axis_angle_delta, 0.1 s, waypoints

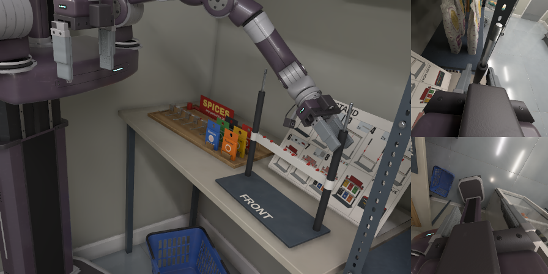R 299 -186 417, 0 1 -100, 0 -100 -1, 94. L 735 179 263, 75 -45 -49, -51 -86 1, 36. Base. Camera 795 -683 601, -40 82 -41, 88 47 10

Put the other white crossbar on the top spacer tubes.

right position: 0.0 0.0 0.0; rotation: -0.76 0.65 0.08 0.5
left position: -5.4 5.2 2.3; rotation: -0.11 0.96 0.27 0.4
base: 0.0 0.0 0.0
